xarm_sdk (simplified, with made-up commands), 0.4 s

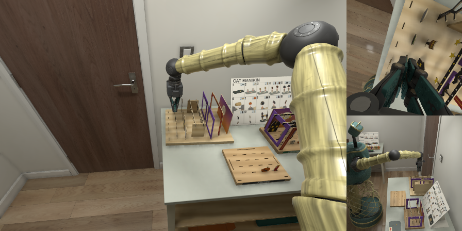R 850 -139 169, 1 0 -100, -4 -100 0, 2. Base. Camera 135 -14 673, 78 -13 -61, -16 -99 0
arm.set_servo_cartesian([849.6, -138.6, 169.4, -180.0, -0.5, -2.1])
arm.set_gripper_position(19)
base.move(0.0, 0.0, 0.0)

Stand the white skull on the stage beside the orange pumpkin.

arm.set_servo_cartesian([774.9, -199.0, 190.5, -180.1, 0.1, 15.5])
arm.set_gripper_position(0)
base.move(-0.1, 0.0, 0.0)
